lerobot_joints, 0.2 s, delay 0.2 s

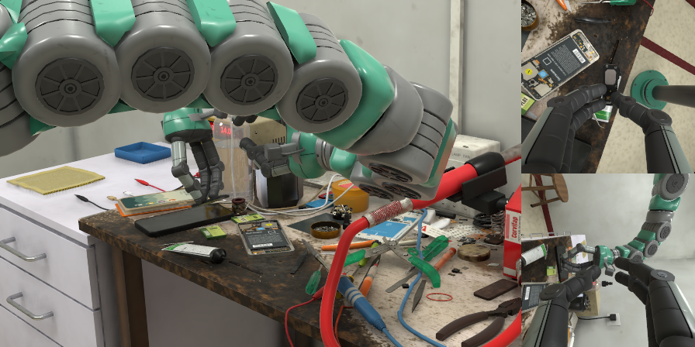R joints -25 21 29 13 54 34 -124, 714 -3 226, 0 100 0, 0 0 100, 18, tips 0 -18 145, 12 17 147, -12 17 147. L joints 18 22 -8 8 31 31 11, 754 150 97, -13 -42 -90, -94 -22 24, 5, tips 0 12 145, 12 -10 146, -12 -10 146. Camera -94 -848 505, 67 69 -28, 70 -71 -4
{"right_j1.pos": -24.8, "right_j2.pos": 20.8, "right_j3.pos": 29.3, "right_j4.pos": 12.9, "right_j5.pos": 53.9, "right_j6.pos": 34.0, "right_j7.pos": -124.0, "right_grip.pos": 14, "right_thumb_x.pos": 0.0, "right_thumb_y.pos": -18.2, "right_thumb_z.pos": 145.5, "right_index_x.pos": 11.5, "right_index_y.pos": 16.5, "right_index_z.pos": 146.6, "right_middle_x.pos": -11.5, "right_middle_y.pos": 16.5, "right_middle_z.pos": 146.6, "left_j1.pos": 18.3, "left_j2.pos": 22.0, "left_j3.pos": -8.4, "left_j4.pos": 7.7, "left_j5.pos": 31.1, "left_j6.pos": 30.7, "left_j7.pos": 11.1, "left_grip.pos": 4, "left_thumb_x.pos": 0.0, "left_thumb_y.pos": 11.8, "left_thumb_z.pos": 144.6, "left_index_x.pos": 11.5, "left_index_y.pos": -10.4, "left_index_z.pos": 145.9, "left_middle_x.pos": -11.5, "left_middle_y.pos": -10.1, "left_middle_z.pos": 145.9}

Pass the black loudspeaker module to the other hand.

{"right_j1.pos": -24.8, "right_j2.pos": 20.9, "right_j3.pos": 29.3, "right_j4.pos": 12.9, "right_j5.pos": 53.9, "right_j6.pos": 34.0, "right_j7.pos": -124.0, "right_grip.pos": 14, "right_thumb_x.pos": 0.0, "right_thumb_y.pos": -18.4, "right_thumb_z.pos": 145.3, "right_index_x.pos": 11.5, "right_index_y.pos": 16.7, "right_index_z.pos": 146.3, "right_middle_x.pos": -11.5, "right_middle_y.pos": 16.7, "right_middle_z.pos": 146.3, "left_j1.pos": 15.6, "left_j2.pos": 22.9, "left_j3.pos": -2.8, "left_j4.pos": 7.1, "left_j5.pos": 38.3, "left_j6.pos": 33.8, "left_j7.pos": 17.0, "left_grip.pos": 0, "left_thumb_x.pos": 0.0, "left_thumb_y.pos": 1.9, "left_thumb_z.pos": 140.4, "left_index_x.pos": 11.5, "left_index_y.pos": -3.4, "left_index_z.pos": 142.9, "left_middle_x.pos": -11.5, "left_middle_y.pos": -3.1, "left_middle_z.pos": 142.9}
